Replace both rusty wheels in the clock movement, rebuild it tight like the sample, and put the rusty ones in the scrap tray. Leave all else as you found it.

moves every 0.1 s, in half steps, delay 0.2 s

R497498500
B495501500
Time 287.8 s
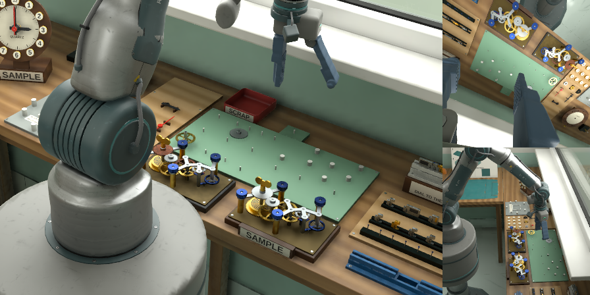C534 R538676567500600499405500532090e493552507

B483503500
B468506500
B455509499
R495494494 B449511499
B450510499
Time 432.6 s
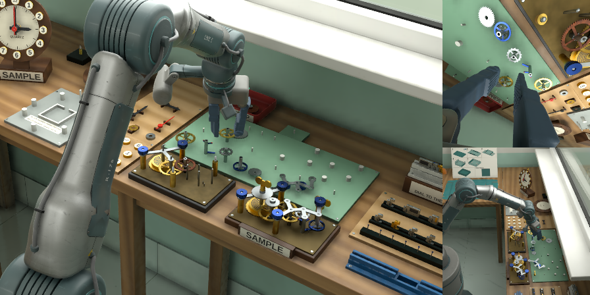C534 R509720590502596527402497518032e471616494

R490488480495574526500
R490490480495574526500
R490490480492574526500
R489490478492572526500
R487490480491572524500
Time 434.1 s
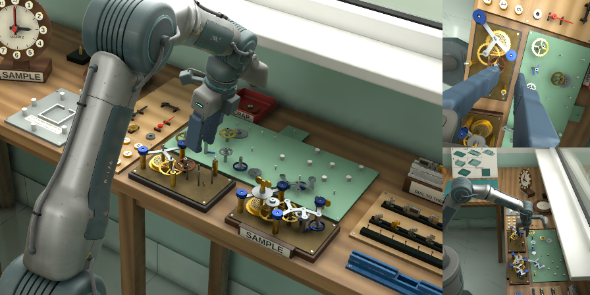C534 R501717575483597514565500576032e472612489

R488508481479574516500
R490510483478574514500
R491510484478570514500
R492510486480564513500
R493510488483554510500
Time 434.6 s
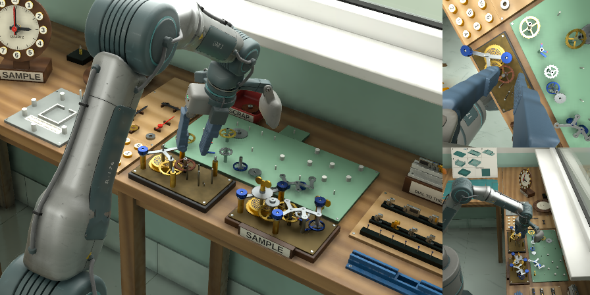C534 R498720570477597510597522514032e473613489

R494506489486542508500
R497502492492524503500
hold
R499496498500500500500
hold
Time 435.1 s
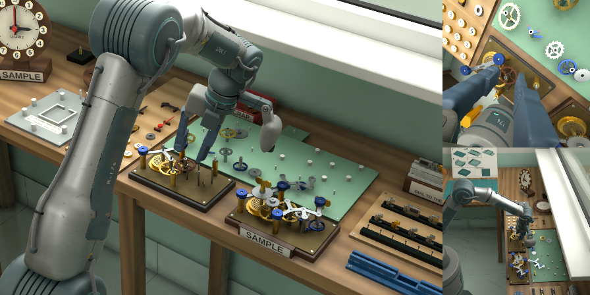C534 R497722568473596507593528474032e474614489

R499498498
hold
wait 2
R499502498
R499508498
R499520498
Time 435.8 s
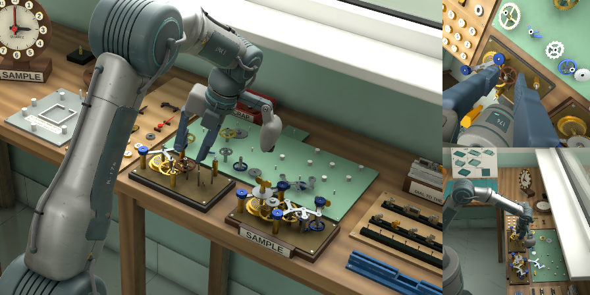C534 R497722568473596507593528475032e474614490

R499528498
R499526498
R499518498
R499512498
R497508500
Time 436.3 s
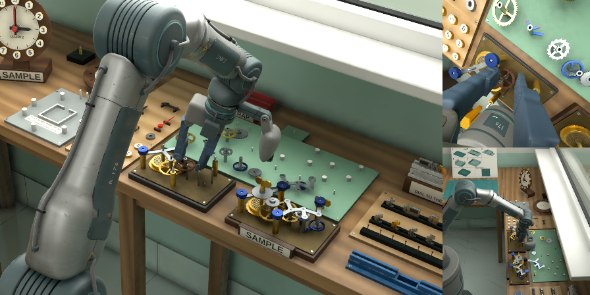C534 R497729568473596507593528474032e475615492

R493504500
R490502500
hold
R497498500
R499498498500500500495
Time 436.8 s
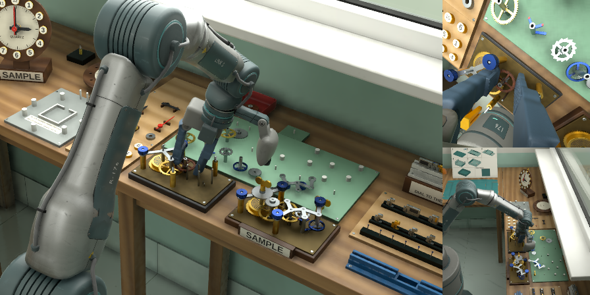C534 R496731568473596507593528475032e475616493

hold
R499498498
hold
hold
R499498498500500500492
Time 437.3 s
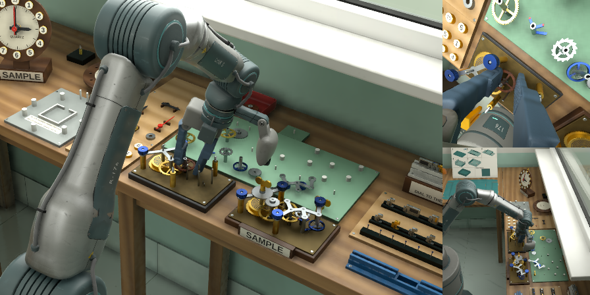C534 R496731568473596507593528475027e475616493

hold
hold
hold
R499498498499500498492
hold
hold
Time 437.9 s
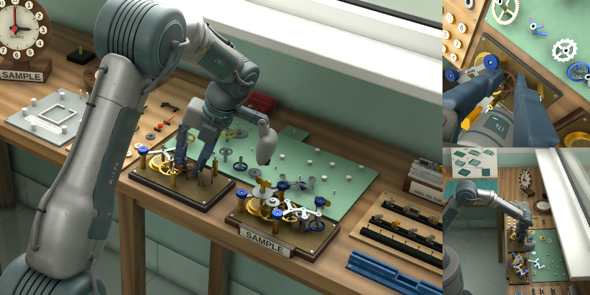C534 R496731568473596507592528474025e476616493

R499492498
R499484498
R500474500
R499468498
R499464498
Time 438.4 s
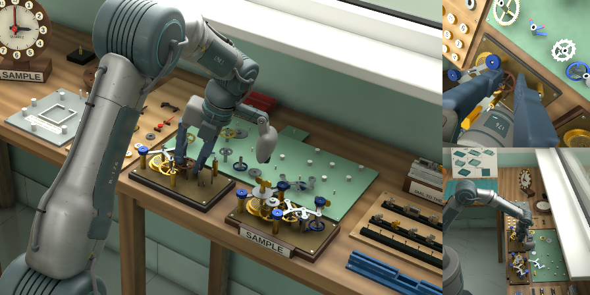C534 R496729568473596507593528474025e475616492

R499464498
R499466498
R501468502503500500500
R510470517514500495500
R520474540526500488500
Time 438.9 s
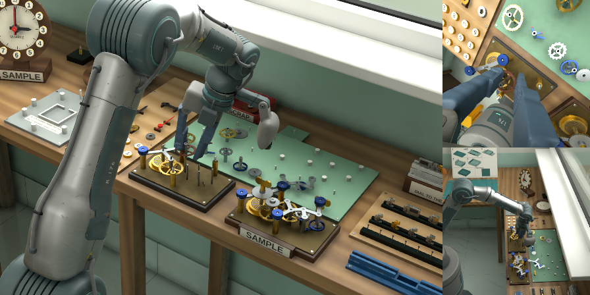C534 R496720568473596507593528475025e473613489

R531480564538502484500
R541484582548502481500
R549486596555502476500
R551486602558502474500
R544490589552502476500
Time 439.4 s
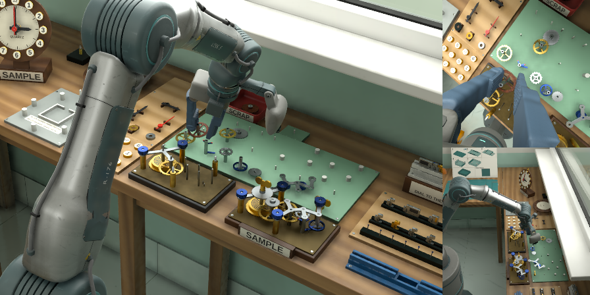C534 R505715587487590541596521483025e473611486

R540492573544504479500
R538492567540504483500
R538502567532502486500
R540514570524502489500
R542524579514502492500
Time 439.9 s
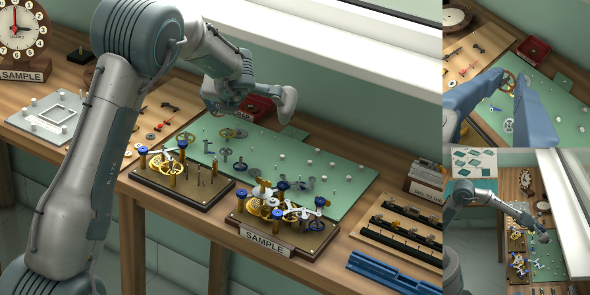C534 R515714606501571571599511487025e475614490

R544528585
R540526580
R535522566
R526516551
R518512537
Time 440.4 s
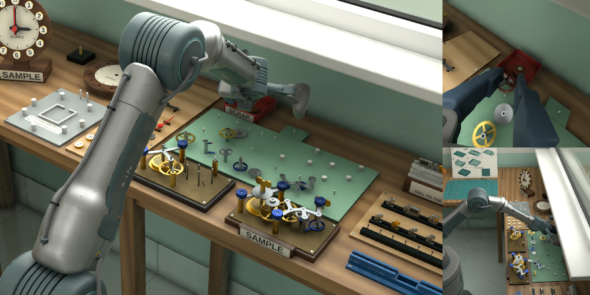C534 R527721629505565576599508487025e484631507

R509504518
hold
hold
hold
hold
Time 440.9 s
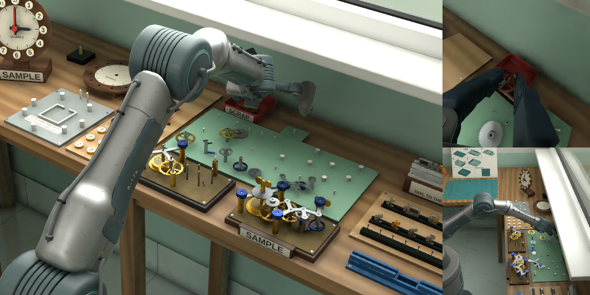C534 R529723634505565576599508487025e486636510

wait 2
R500506510
R500516523
R500526530
R498524531
R499520526
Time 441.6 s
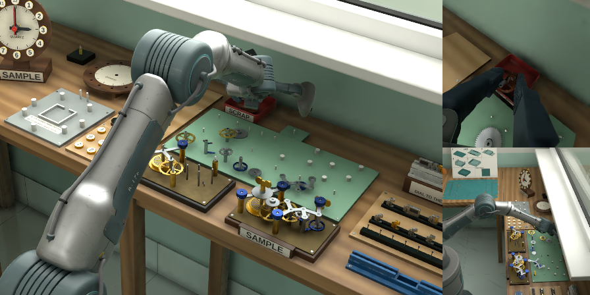C534 R530727638505565576599508487025e486641514

R500516520
R500506510
R497500502501500502510
R496498498500500500509
R499498498500500500500
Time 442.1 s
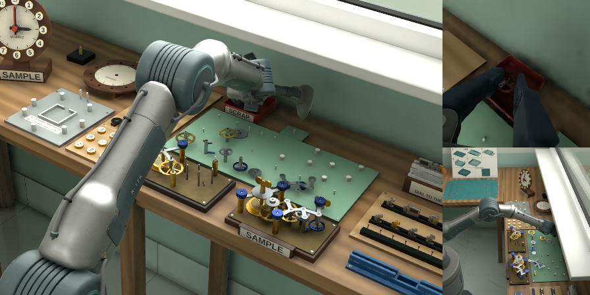C534 R530731643505565576599508487025e487646517

hold
hold
hold
R498492491
R498488484
R497482480
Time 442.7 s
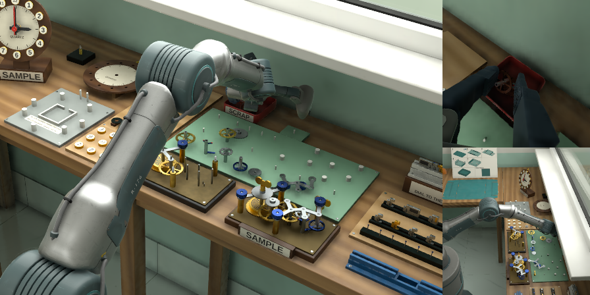C534 R530731643504565576599508487034e487646517

R496482478
R496476475
R497476472
R497476472
R494480475
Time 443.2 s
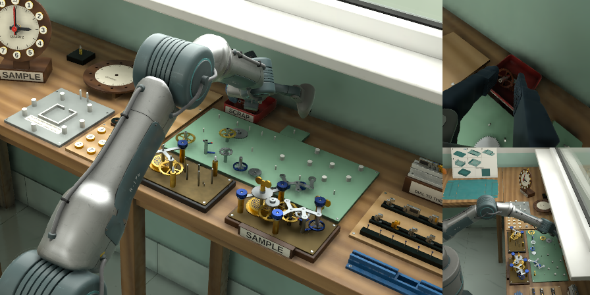C534 R530727638505564576599508487034e486641514

R485478474
R474480469
R460482457
R450490447498500501500
R449496448491498504500
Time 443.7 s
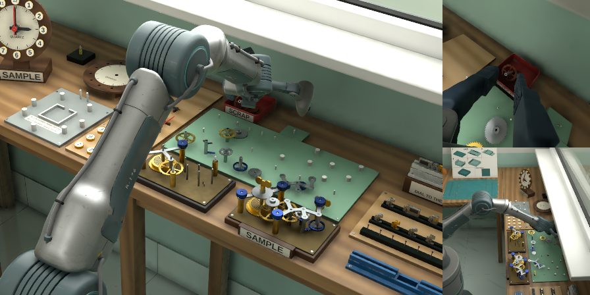C534 R526721630505564576599508487034e483630506

R454500455482498509500
R458504457471498514500
R462506456465498516500
R460510450457498520500
R449518438444500525500
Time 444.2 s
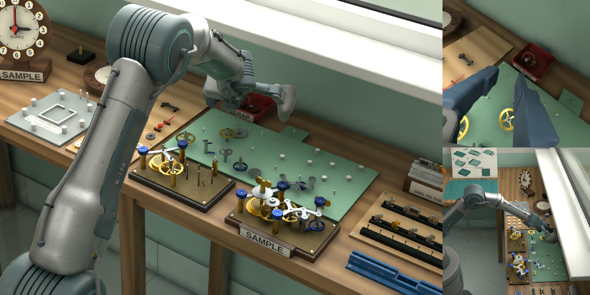C534 R515721619500573568598513487034e478623501

R444524432438500527500
R448524434441500524500
R455518444448500521500
R465512456459500516500
R476508471473498510500
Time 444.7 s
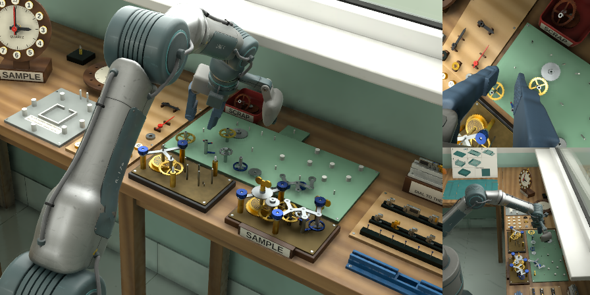C534 R502726603482594528594525478034e477626505

R488502484486498505500
hold
R499496498498500501500
hold
hold
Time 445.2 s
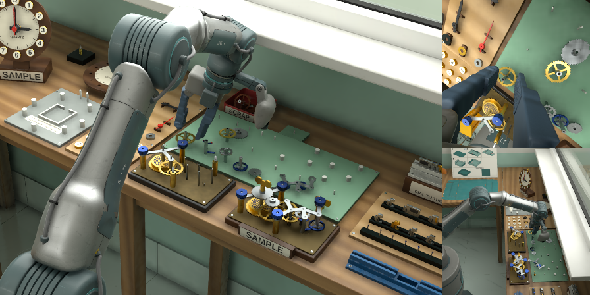C534 R497728597474596508592527473034e478631510

hold
hold
R499504498
R499510498
R499516498
R499518498
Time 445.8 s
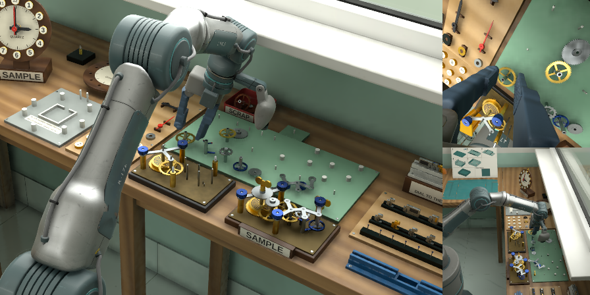C534 R497729597473596507592528473034e478632510

R499514498
R499508498
R494504499
R490500500
hold
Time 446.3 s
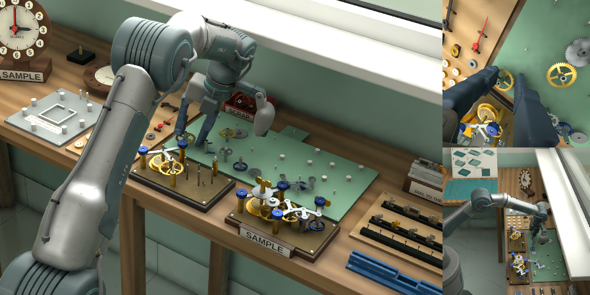C534 R496733597473596507592528473034e478633511

R497496500
R499498498500500500485
hold
hold
hold
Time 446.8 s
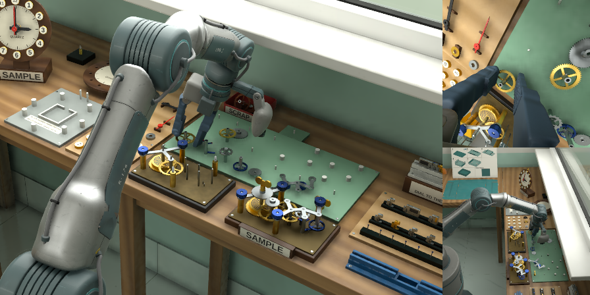C534 R495733597473596507592528473034e478633512

hold
hold
R499496498500500500492
hold
hold
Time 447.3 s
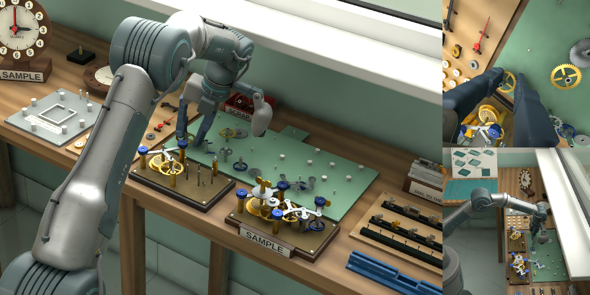C534 R495733597473596507592528473025e478633512

R499498498
hold
R499496498
R499490498
R499484498
R499478498
R498474497
R499464488
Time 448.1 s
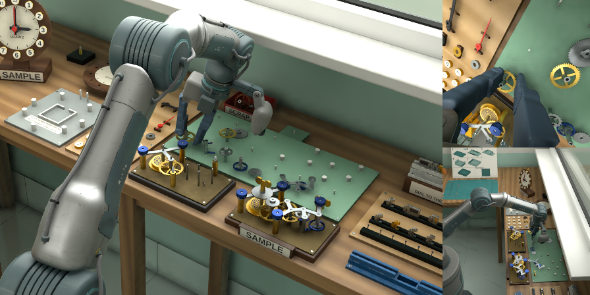C534 R495732597473596507592528473025e477633511

R499456476
R500444457
R501440442
R502446426500498500500
R501460414
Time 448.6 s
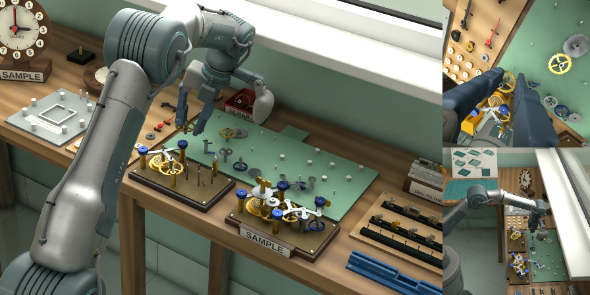C534 R495722593473596507592528473025e476626506

R500488417
R502512429
R502526449498498501500
R499524466
R498514481
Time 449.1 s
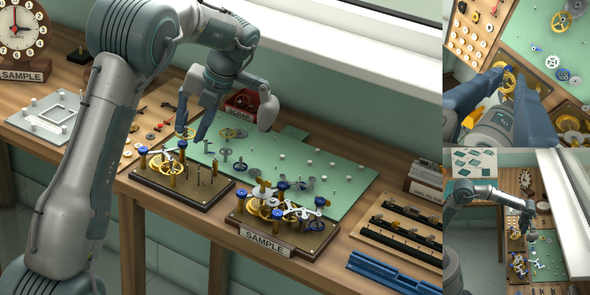C534 R496716571473596507592528474025e473613489

hold
hold
hold
hold
hold
hold
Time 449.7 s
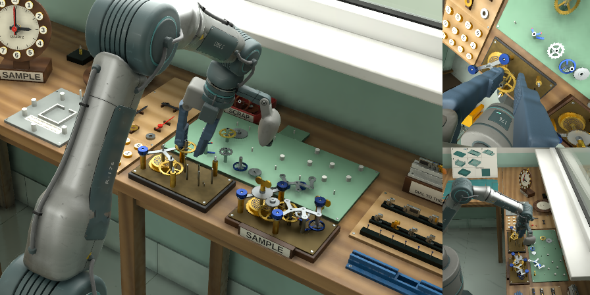C534 R496719568473596507592528474025e473613489

R497500500502500506500
R496500501503500510500
R497500500503500508500
hold
hold
hold
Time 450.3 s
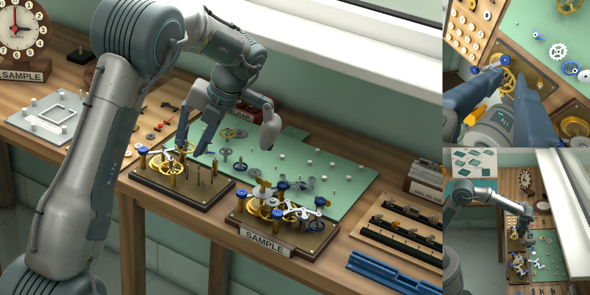C534 R496719568468594509591533475025e475614489

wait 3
R499502498
R499506498
R499508498
R499506498
R499506498
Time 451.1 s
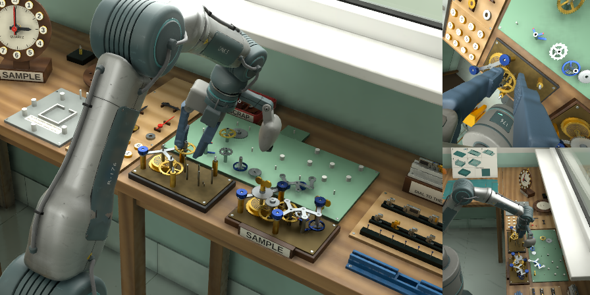C534 R496720568468594509591533475025e475614489

R499506498
R497506500
hold
R496498498
hold
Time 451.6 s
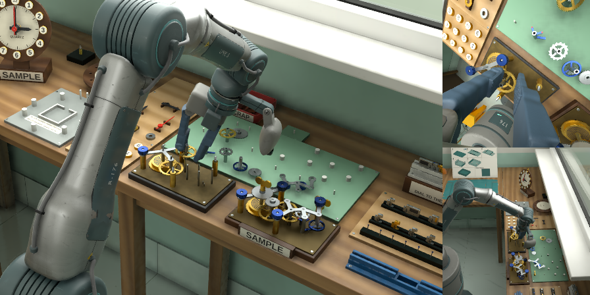C534 R496722568468594509591533475025e475614490

R496498498
R496504498
R496512498
R496520498
R496524498
R496536498
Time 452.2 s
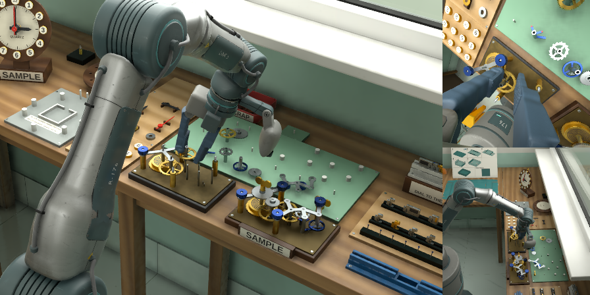C534 R496724568468594509591533475025e476615490

R497538500
R499526498
R499516498
hold
hold
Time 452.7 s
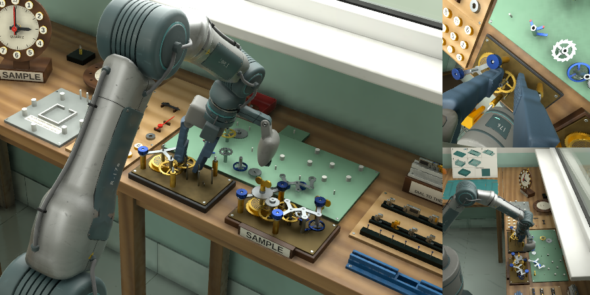C534 R496730568469595508591533475025e477617493

hold
R499500498501500502510
hold
hold
hold
hold
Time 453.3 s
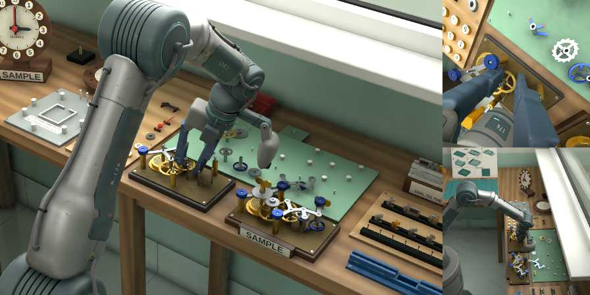C534 R496731568468594509591533475034e477617493

R497498500500500500493
hold
hold
hold
hold
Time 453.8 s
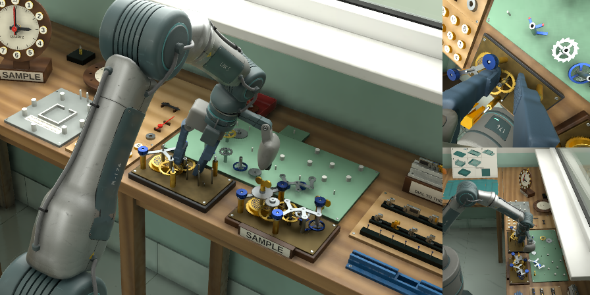C534 R496731568468594509591533475028e477617493

R503496498
R506496495500500500504
R506494495
R503492498
R500486500
